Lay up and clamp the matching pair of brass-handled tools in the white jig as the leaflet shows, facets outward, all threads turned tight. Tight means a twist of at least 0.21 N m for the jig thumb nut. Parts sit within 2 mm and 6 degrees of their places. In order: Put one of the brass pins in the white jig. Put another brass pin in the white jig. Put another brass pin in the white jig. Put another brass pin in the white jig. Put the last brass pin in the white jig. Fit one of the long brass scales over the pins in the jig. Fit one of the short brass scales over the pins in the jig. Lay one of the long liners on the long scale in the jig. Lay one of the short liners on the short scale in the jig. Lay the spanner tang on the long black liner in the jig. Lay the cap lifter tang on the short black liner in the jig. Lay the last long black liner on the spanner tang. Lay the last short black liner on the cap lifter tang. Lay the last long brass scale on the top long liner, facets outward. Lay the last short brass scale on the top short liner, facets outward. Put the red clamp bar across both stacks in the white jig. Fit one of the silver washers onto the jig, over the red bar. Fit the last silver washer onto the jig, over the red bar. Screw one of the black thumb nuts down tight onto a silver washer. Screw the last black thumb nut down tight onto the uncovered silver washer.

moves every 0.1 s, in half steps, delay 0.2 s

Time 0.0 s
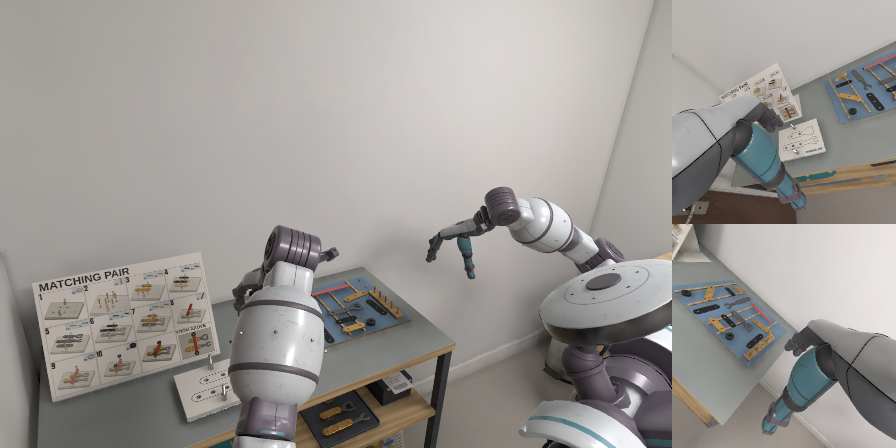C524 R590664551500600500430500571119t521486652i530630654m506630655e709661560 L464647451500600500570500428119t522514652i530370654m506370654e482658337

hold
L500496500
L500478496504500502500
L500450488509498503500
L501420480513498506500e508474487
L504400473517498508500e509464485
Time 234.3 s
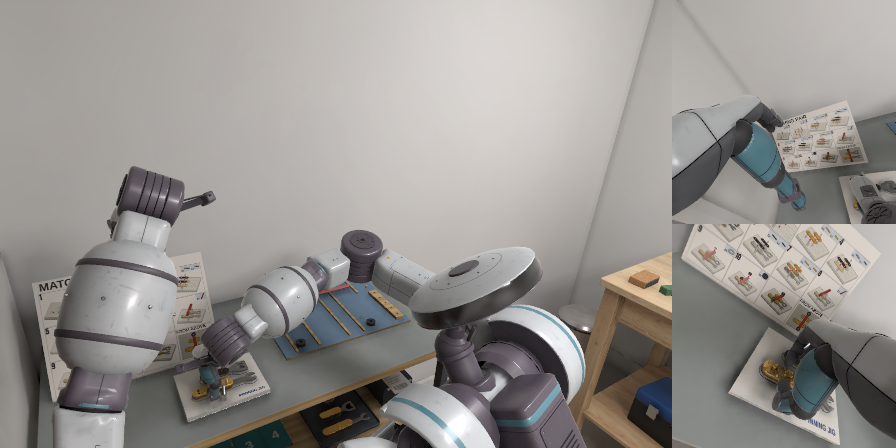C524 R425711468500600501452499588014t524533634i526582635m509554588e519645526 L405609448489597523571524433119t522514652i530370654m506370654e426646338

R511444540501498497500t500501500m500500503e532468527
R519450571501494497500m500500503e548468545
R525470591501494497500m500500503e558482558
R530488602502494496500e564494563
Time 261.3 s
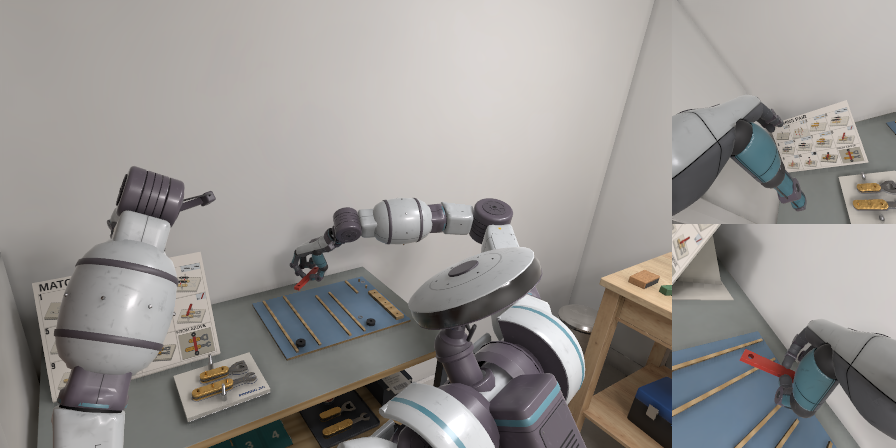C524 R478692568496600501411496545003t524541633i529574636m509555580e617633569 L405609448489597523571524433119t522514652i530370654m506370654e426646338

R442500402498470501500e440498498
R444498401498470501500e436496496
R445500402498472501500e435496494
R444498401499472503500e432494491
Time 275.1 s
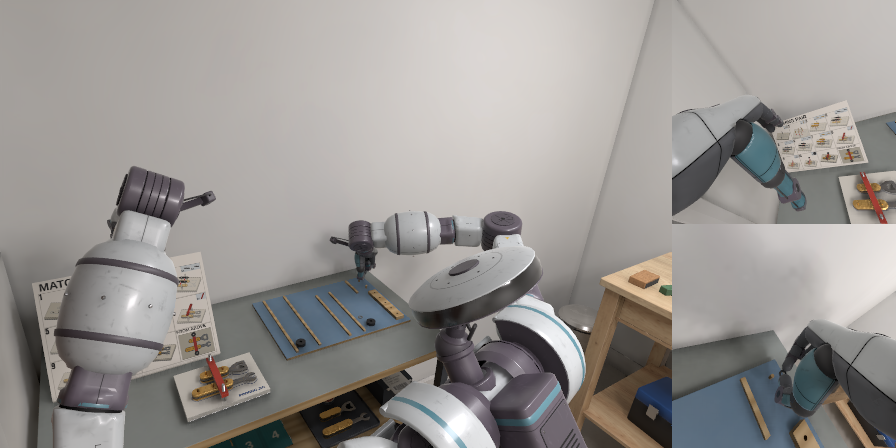C524 R530709615501600502542498591001t524542633i527571635m509555584e632644570 L405609448489597523571524433119t522514652i530370654m506370654e426645338

R459424455500488500500e482464495
R440452432500484500500e466472498
R427478419500482500500e453480501
R424494418500482500500e446482501
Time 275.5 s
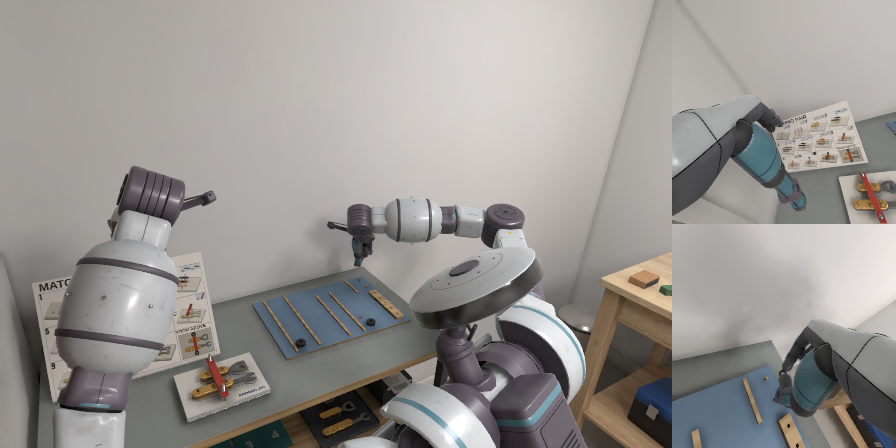C524 R523693606500600502534498594001t524542633i527571635m509555584e629637569 L405609448489597523571524433119t522514652i530370654m506370654e426646338

R423500416497482499500e441480500
R425500415497482499500e438484499
R425498415500480500500e437484498
R425502415500480500500e431488496
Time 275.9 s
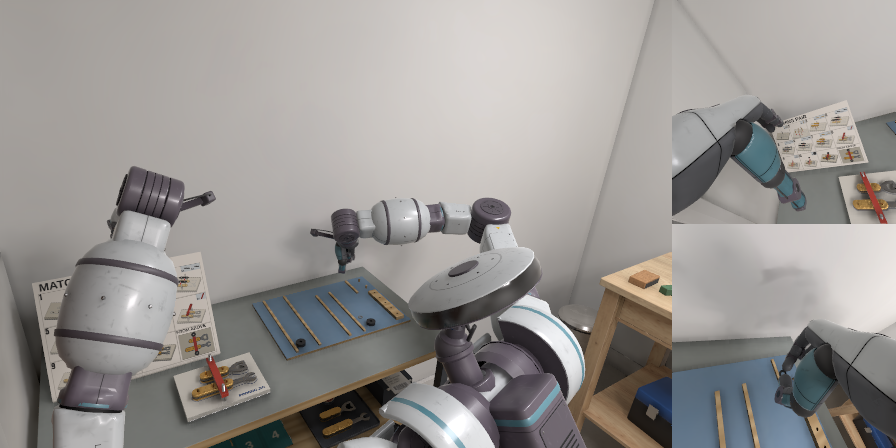C524 R507693588500600502521498598001t524542633i527571635m509555584e616633569 L405609448489597523571524433119t522514652i530370654m506370654e426646338

R425500415498482501500e430490495
R425502415498482501500e428488491
R423500416498482501500e426486488
R423498416498482501500e424486485
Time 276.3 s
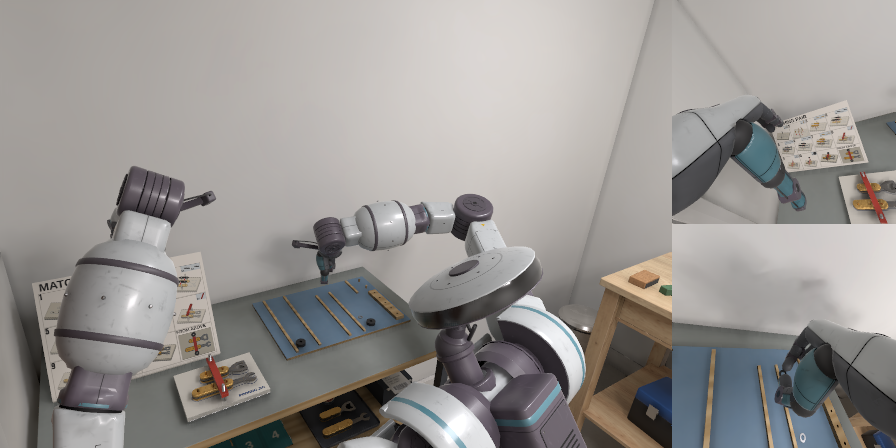C524 R491693570500600502508498600001t524542633i527571635m509555584e601630568 L405609448489597523571524433119t522514652i530370654m506370654e426646338

R425498415498482501500e425490484
R425500415501482502500e423490480
R425500415501482502500e422494479
R425500415498482501500e423496476
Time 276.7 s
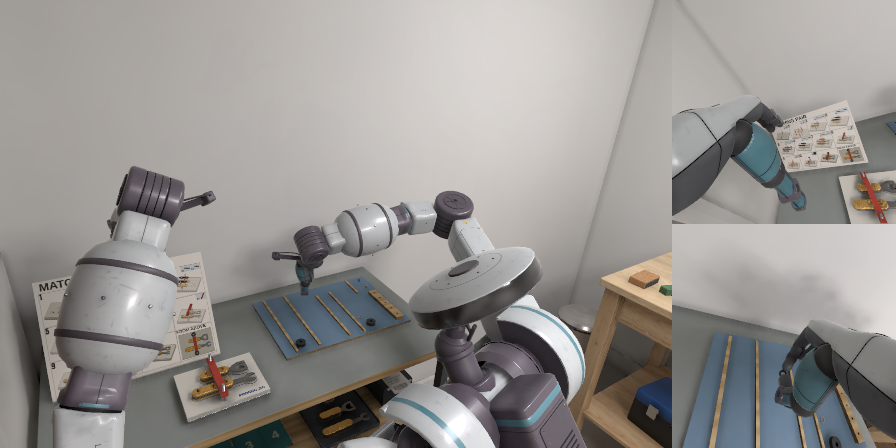C524 R475693552500600502494498600001t524542633i527571635m509555584e585627564 L405609448489597523571524433119t522514652i530370654m506370654e426646338

R425500415498482501500e423498473
R426500417500482500500e422494467
R425500415500482500500e422494464
R425498415499482503500e426494462
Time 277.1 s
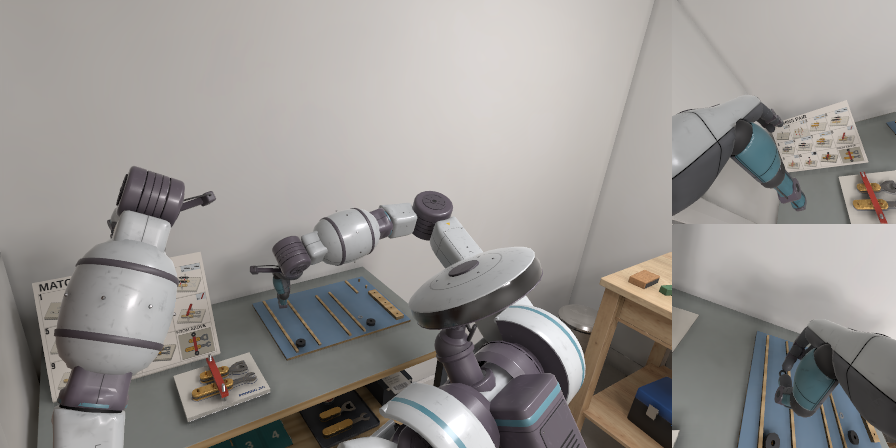C524 R459693534500600502481498598001t524542633i527571635m509555584e567626558 L405609448489597523571524433119t522514652i530370654m506370654e426646338

R425500415499482503500e425502460
R426500417500480500500e428502458
R425502415500480500500e428502454
R425500415499482503500t500503499i501497499e430500450
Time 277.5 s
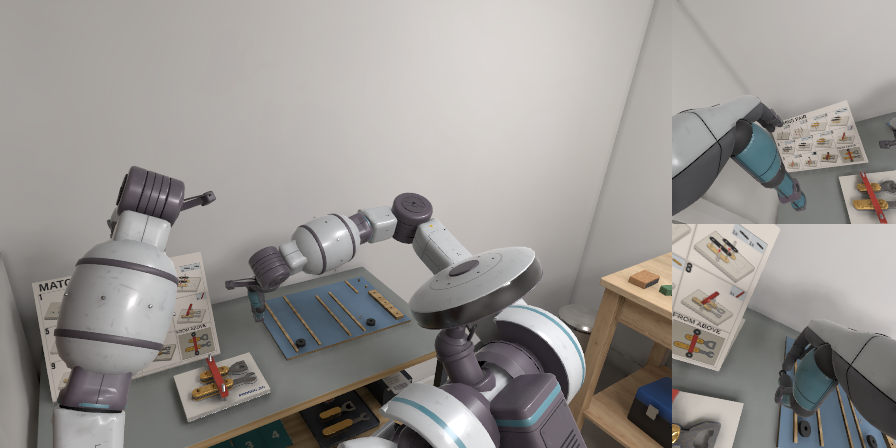C524 R443693516500600502468498595001t524542633i527571635m509555584e551626549 L405609448489597523571524433119t522514652i530370654m506370654e426646338

R426504414499484503500e429508448
R429508419501486502500t500504498i501496498m500500499e429512445
R437526431m500500498e437518450
R452542447499496503500m500500497e449524461
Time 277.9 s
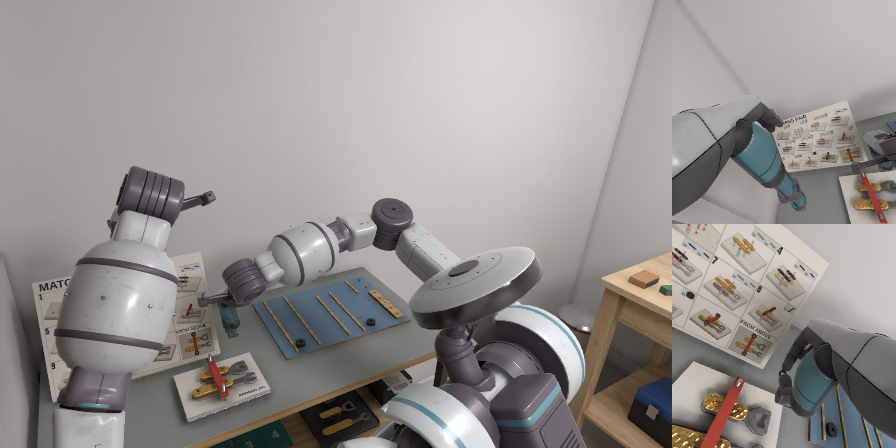C524 R428694498499600502457498590000t524542634i528571636m509555584e535627537 L405609448489597523571524433119t522514652i530370654m506370654e426646338

R474544471
R493532493
R501516502
Rt500503499i500497499m500500501
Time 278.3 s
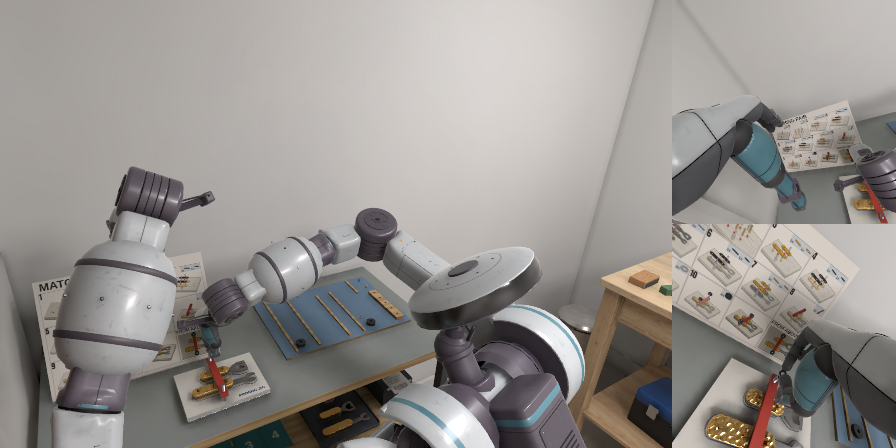C524 R421702491499600502455498589000t524542634i527571636m509555581e528632532 L405609448489597523571524433119t522514652i530370654m506370654e426646338

Rm500500502
Rm500500503
R500502500
R500504500
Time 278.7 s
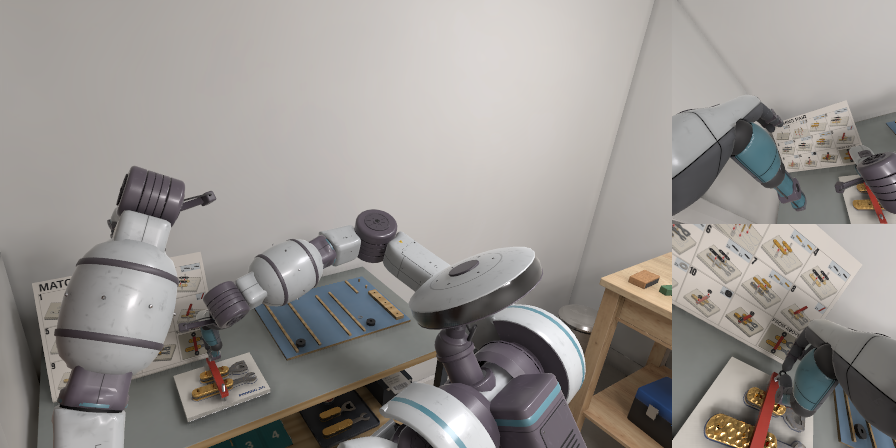C524 R421702491498600502455497589000t524542634i527570636m509555583e528632532 L405609448489597523571524433119t522514652i530370654m506370654e426646338

R500506500
R499506498
hold
hold
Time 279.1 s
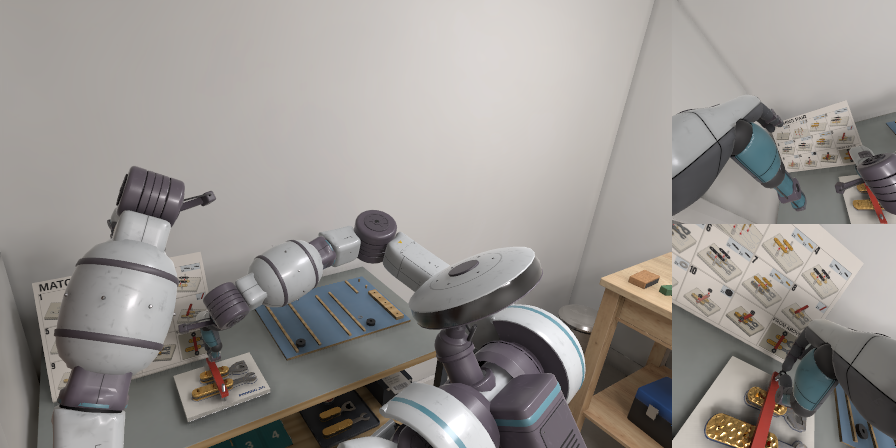C524 R421703491498600502455498589000t524542634i527570636m509555584e528633532 L405609448489597523571524433119t522514652i530370654m506370654e426646338

hold
R499498503
R499496503
hold
hold
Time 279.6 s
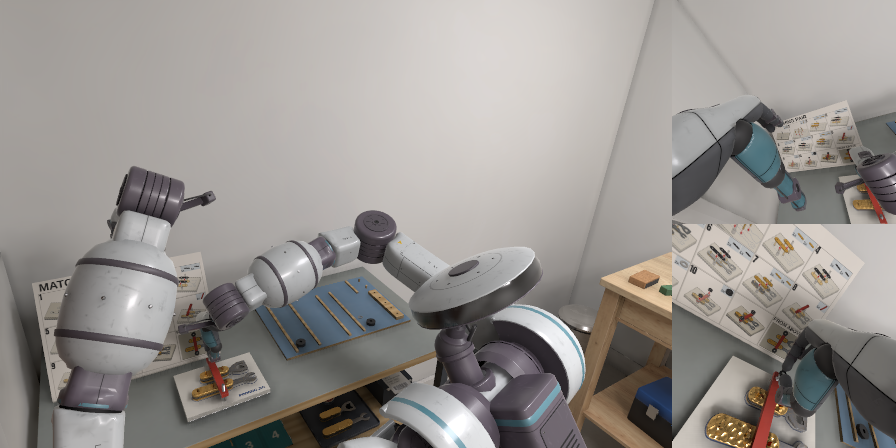C524 R421703491498600502455498589000t524542634i527570636m509555584e528633532 L405609448489597523571524433119t522514652i530370654m506370654e426646338

hold
R500504500
R502506499
R502506499
R500504500
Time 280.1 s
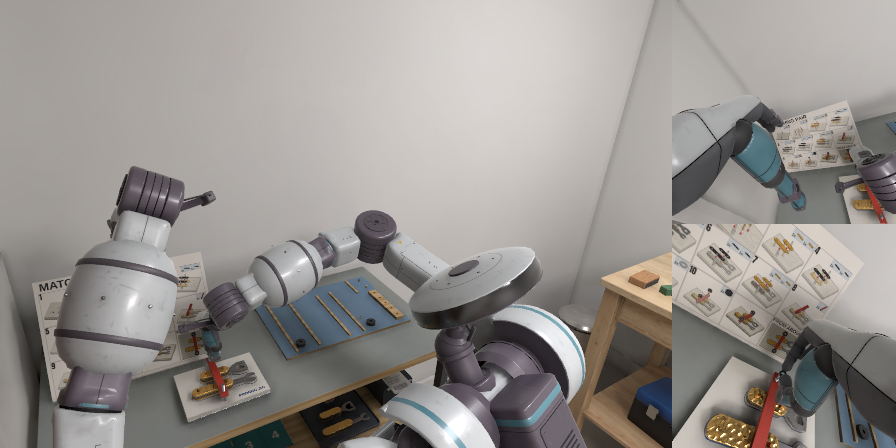C524 R421704491498600502455498589000t524542634i527570636m509555584e528633532 L405609448489597523571524433119t522514652i530370654m506370654e426646338

hold
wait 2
Rt500501499i500498499
Rt500499500i500499500
Ri500501500
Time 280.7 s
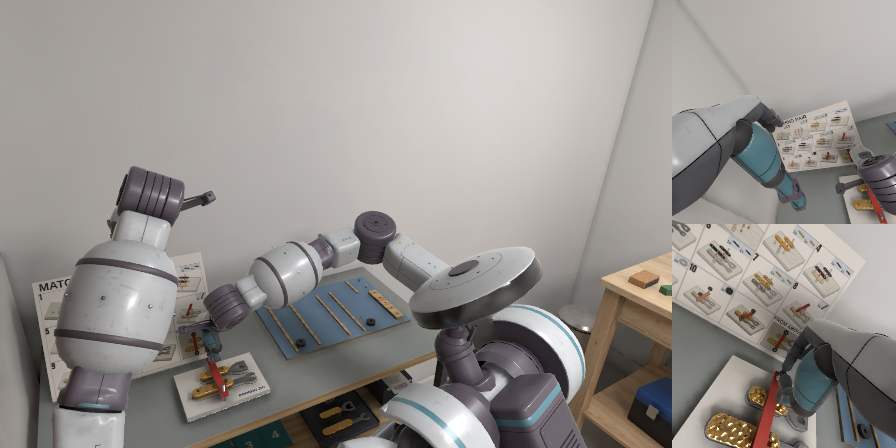C524 R421704491498600502455498589000t524542634i527570636m509555584e528633532 L405609448489597523571524433119t522514652i530370654m506370654e426646338

Rt500499500
Rt500498500i499504500m500500501
Rt500495500i499507500m500499505
Rt500497500m500499506
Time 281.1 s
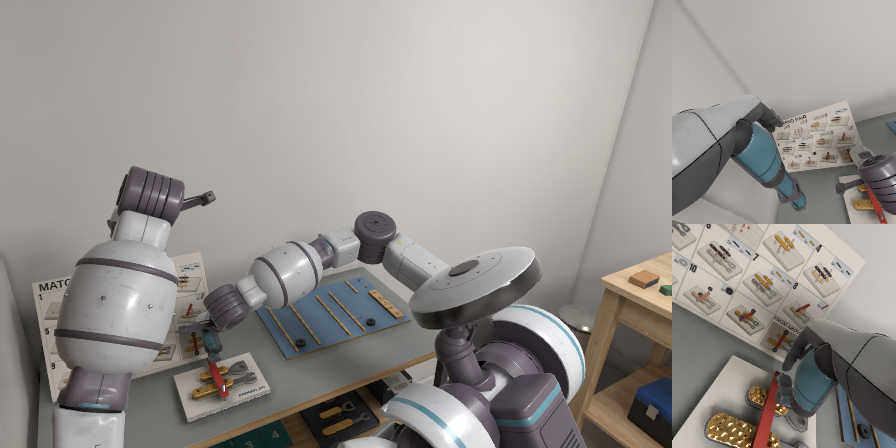C524 R421704491498600502455498589003t524541634i527572636m509555585e528633532 L405609448489597523571524433119t522514652i530370654m506370654e426646338

Rt501499500m500500506
hold
Rt500501500
R500488500
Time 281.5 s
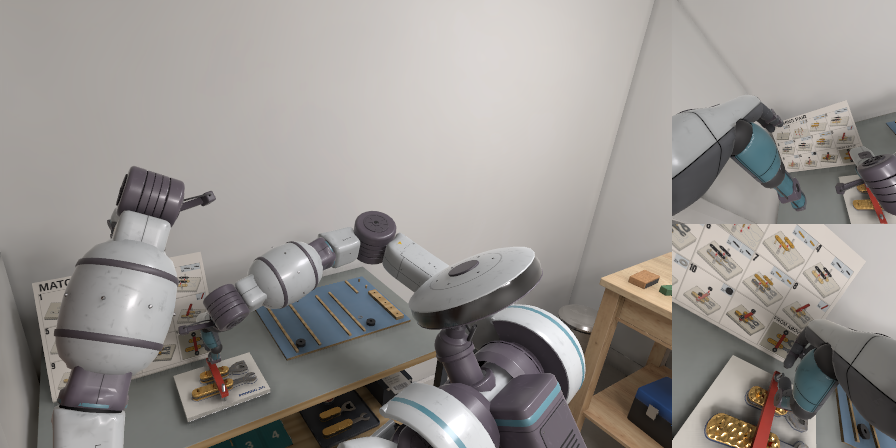C524 R421704491498600502455498589008t524538634i526578636m509554592e528633532 L405609448489597523571524433119t522514652i530370654m506370654e426646338

R501468502m499500501e505480497
R510454508500496500500e518470505
R524450515500488500500m500500501
R538458526500476500500
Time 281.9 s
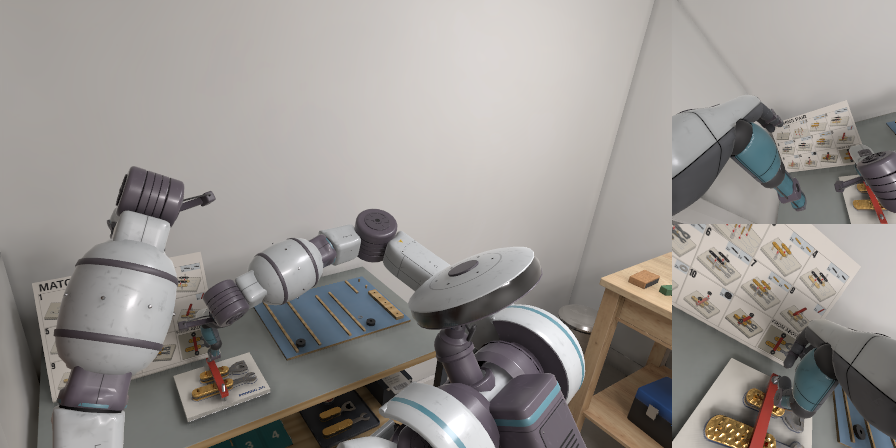C524 R421699491498600502455497589008t524538634i526578636m508554593e529630533 L405609448489597523571524433119t522514652i530370654m506370654e426646338

R547472532499468498500
R550486534499464498500e579496564
R550492534500462500500e579502561
R552496533500462500500e584508560
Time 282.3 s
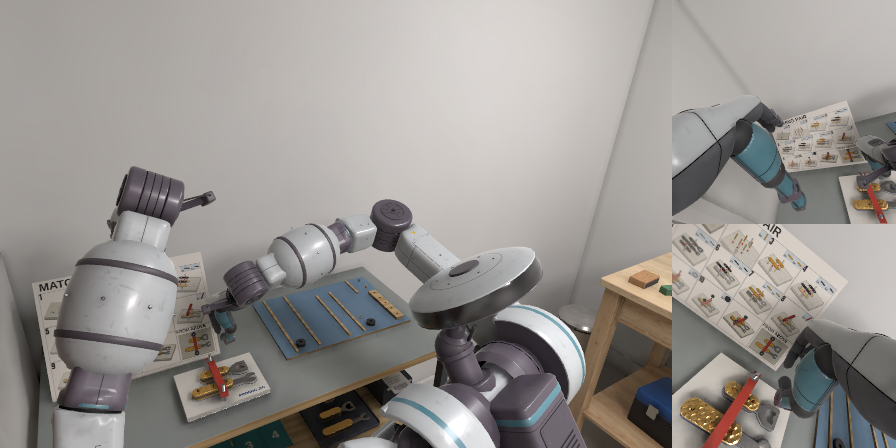C524 R430692497498600502437498577008t524539634i526578636m509554593e543627543 L405609448489597523571524433119t522514652i530370654m506370654e426646338

R553500535499462498500e585516559
R551500536497462499500e589520557
R551500536498462501500e587522551
R551502536500462500500e587524547
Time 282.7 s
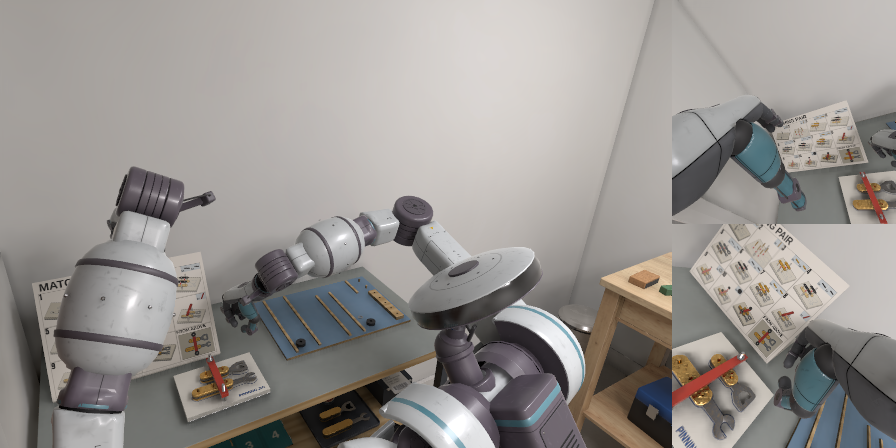C524 R441691505498600501418497557008t524539634i526578636m509554593e560630556 L405609448489597523571524433119t522514652i530370654m506370654e426646338

R551500536499462498500e585522540
R551500536499462498500
R551500536497462499500
R551502536497462499500
